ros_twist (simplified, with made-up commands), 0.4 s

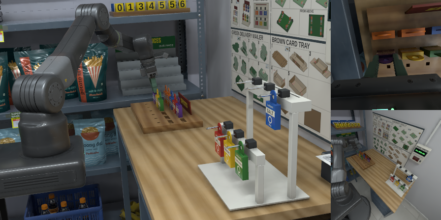R 517 588 92, 17 -1 -98, -1 -100 0, 31. Base. Camera 200 -1248 504, 19 95 -27, 98 -21 -6

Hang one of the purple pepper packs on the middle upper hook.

twist: {linear: {x: 0.001, y: 0.000, z: 0.118}, angular: {x: 0.00, y: 0.00, z: 0.00}}
gripper: {position: 0.021}
cmd_vel: {linear: {x: 0.000, y: 0.000}, angular: {z: 0.000}}
